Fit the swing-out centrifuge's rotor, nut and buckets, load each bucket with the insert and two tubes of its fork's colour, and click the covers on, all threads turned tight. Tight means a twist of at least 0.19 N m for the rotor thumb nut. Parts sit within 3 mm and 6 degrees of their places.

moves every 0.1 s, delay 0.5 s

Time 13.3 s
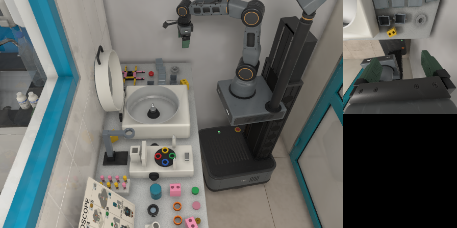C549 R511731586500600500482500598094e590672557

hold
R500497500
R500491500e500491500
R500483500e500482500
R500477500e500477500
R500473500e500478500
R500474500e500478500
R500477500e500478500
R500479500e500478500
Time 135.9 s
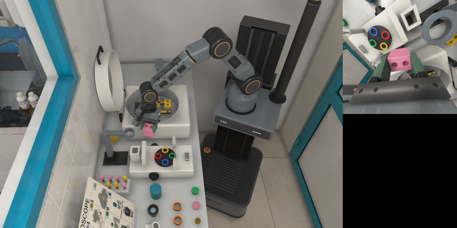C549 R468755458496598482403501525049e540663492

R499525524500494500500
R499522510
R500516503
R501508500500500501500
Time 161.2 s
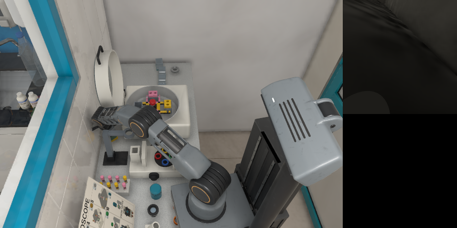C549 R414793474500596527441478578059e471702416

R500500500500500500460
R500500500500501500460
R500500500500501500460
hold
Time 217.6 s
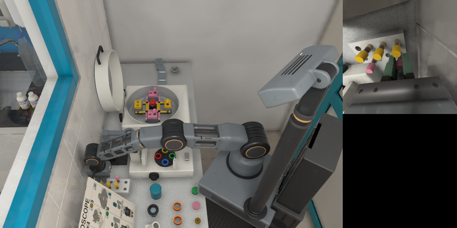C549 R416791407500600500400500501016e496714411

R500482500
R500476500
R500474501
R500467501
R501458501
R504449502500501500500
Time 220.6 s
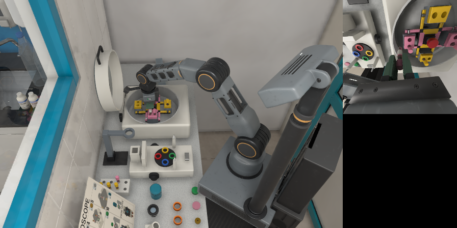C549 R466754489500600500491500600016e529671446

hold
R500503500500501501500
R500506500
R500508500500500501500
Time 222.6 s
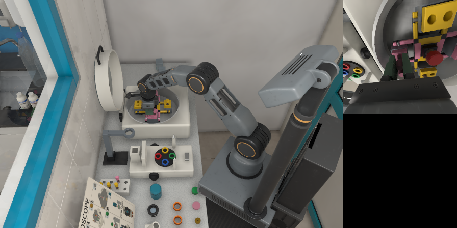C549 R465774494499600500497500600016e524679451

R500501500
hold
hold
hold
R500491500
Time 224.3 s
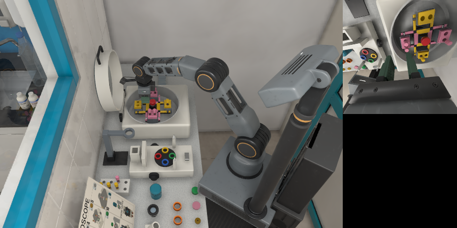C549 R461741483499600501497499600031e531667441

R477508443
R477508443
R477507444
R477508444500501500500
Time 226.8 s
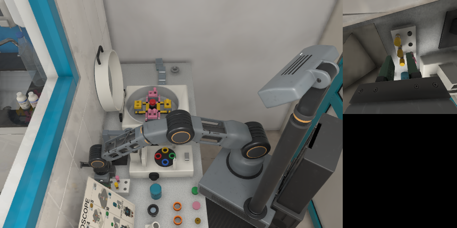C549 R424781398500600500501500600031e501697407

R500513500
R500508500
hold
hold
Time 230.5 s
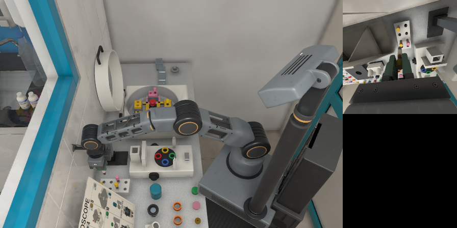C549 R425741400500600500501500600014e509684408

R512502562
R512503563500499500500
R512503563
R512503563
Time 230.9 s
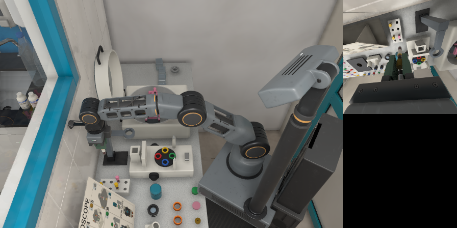C549 R428726415500600500501500600014e513677416

R511503562
R512503563
R512503563500499500500
R512503562
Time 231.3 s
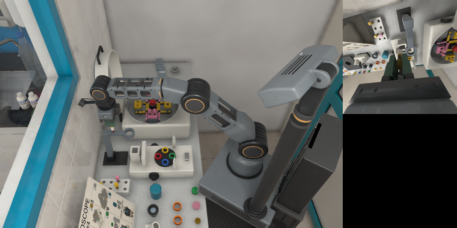C549 R434727442500600500499500600014e517675427

R512504562
R511507562
R511517558
R510529553501499500500
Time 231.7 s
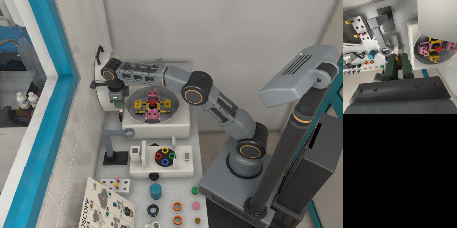C549 R439728468500600500499500600014e518678439

R507541539
R504549524
R502548511
R501540504
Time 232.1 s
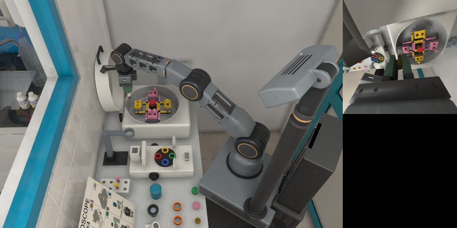C549 R445730495500600499498501600014e516690452

R500528500
R500518499
R500508499
R500502500
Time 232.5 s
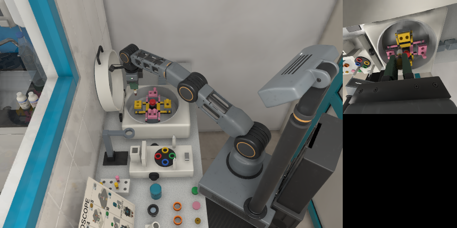C549 R448748510500600500497500600014e516699459

hold
hold
R501502499499500500500
R501505498499500501500
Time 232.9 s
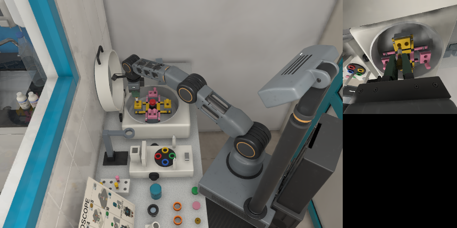C549 R448759510500600500497500600014e515700459

R501507499
R501508500
R500511500
R500513500
R500515500
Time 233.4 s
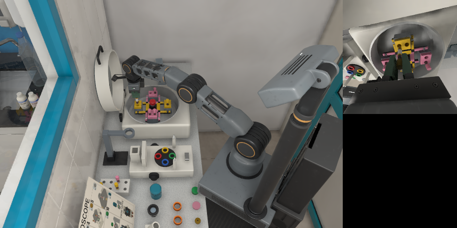C549 R448760510500600500497500600014e516700459

R500517500
R500516500
R500514500
R500511500
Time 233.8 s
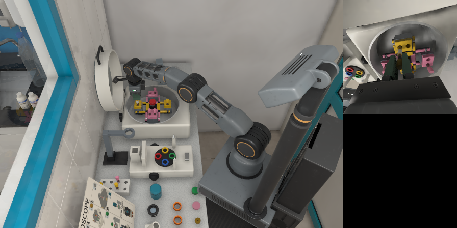C549 R448764510499600499497501600014e515701460

R499508500
R500505500
hold
R500501500
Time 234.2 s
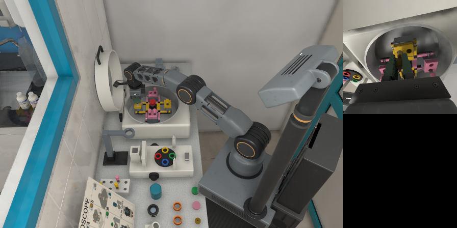C549 R448771510499600499497501600014e515703460

hold
hold
R500501500500500500511
hold
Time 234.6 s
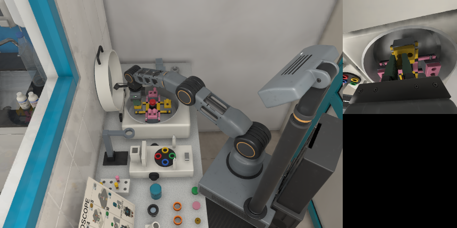C549 R448774510499600500497500600014e514704460

hold
hold
hold
hold
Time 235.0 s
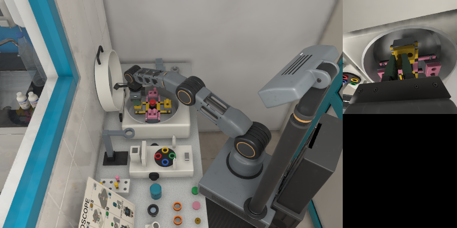C549 R448774510499600500497500600014e514704460

hold
hold
R500491500
R500480500
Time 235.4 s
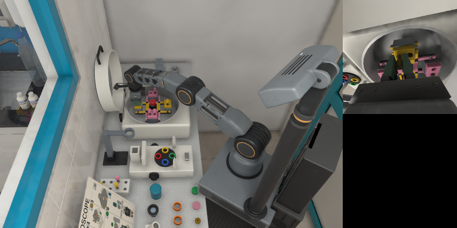C549 R448774510499600499497501600025e514704460

R500466500
R500456499500500500505
R500448495500498500500
R500445487500495500500
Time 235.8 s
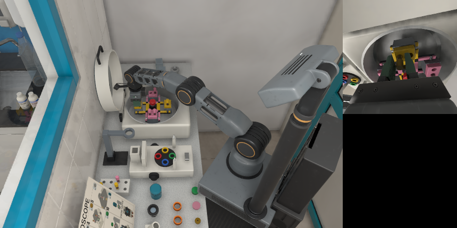C549 R448774510499600499497501600025e514704460

R501452471499489500500
R501464456500484500500
R502480445500480500500
R502495440500479499500
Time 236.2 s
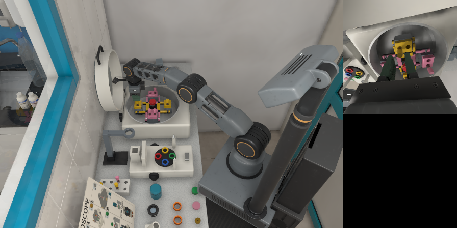C549 R448758509499600500497500600025e516697458

R501504439500478499500
R499506439500477500500
R497506439500477500500
R493507439500477500500
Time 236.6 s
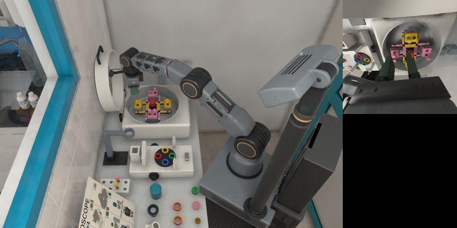C549 R448740495499600500479500598030e520680448

R488507441499477500500
R485507441499476499500
R481507442500476500500
R477507444500477500500
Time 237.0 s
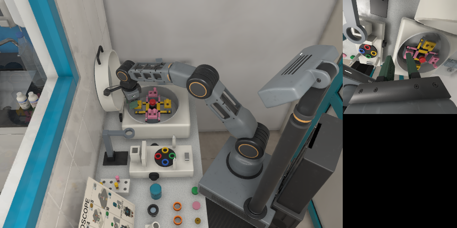C549 R448741469499600500448500585030e524671435

R473507446500478500500
R469508448499478500500
R468510448499477500500
R469514450500478500500
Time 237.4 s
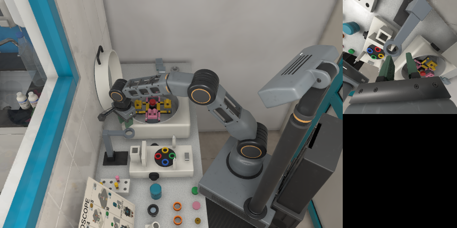C549 R442744443500600500422500562030e520671425

R471525454500480500500
R475537462500483500500
R483546474499488500500
R490550485499493501500
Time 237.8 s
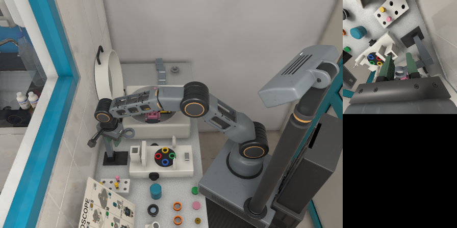C549 R430747421500600500406501533030e510681416

R495546494
R498538499
R500527500
R501517501500500500500
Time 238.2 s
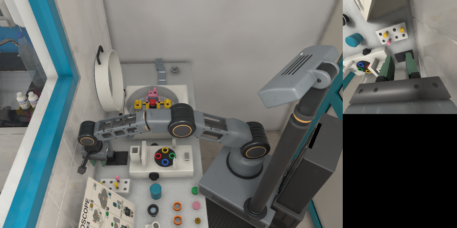C549 R418760402501600500400501505030e500700409

R500508501
hold
R500500500
hold
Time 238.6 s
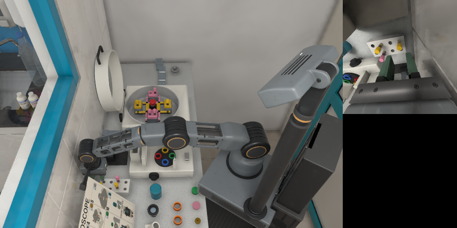C549 R416778400500600500400500501030e498709408

R500501500
R500506500
R501512500
R501516500501500501500
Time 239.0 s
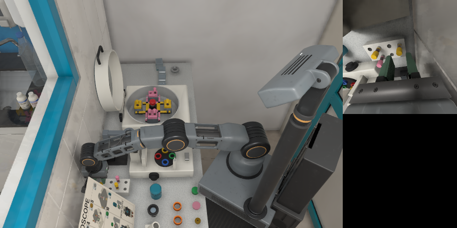C549 R416781400500600500400500501030e497710408

R500517500
R500516500
R500514500
R500508500
hold
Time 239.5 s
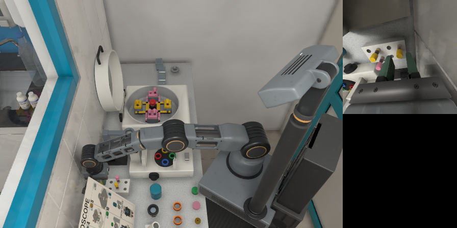C549 R416785400500600500400500501030e497712408

hold
R500500500500500500496
hold
hold
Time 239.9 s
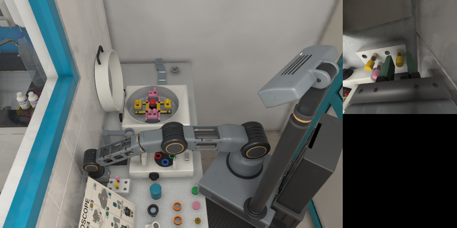C549 R416791400500600501400500501030e496715408

hold
R500500500500500500496
R500500500500500500496
R501500500500500500496
R501500501500500500496
R500499501500500500496
R499499500500500500496
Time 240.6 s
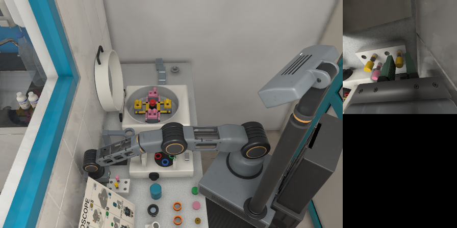C549 R416791400500600501400500501025e496715407

R500500500500500500496
hold
R500500500500500500496
hold
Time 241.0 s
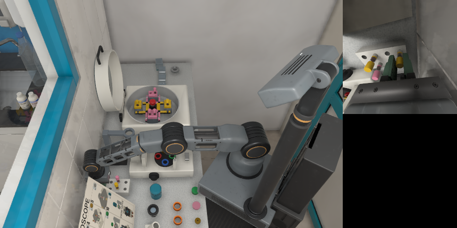C549 R416791400500600501400500501017e496715408

R500500500500500500506
hold
hold
R500491500
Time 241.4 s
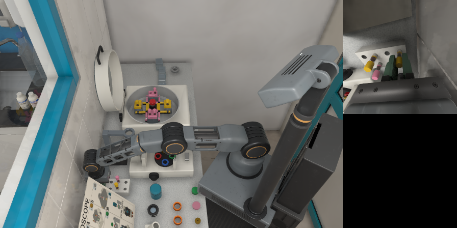C549 R416791400500600501400500501015e496715408

R500482500500500500506
R500476500
R500474500
R500467500
R502459502
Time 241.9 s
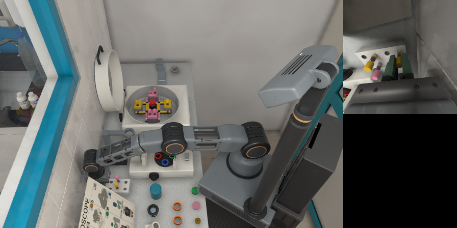C549 R416790400500600501400500501014e496714408

R510452508
R520451517
R532459528
R541471536500500499500
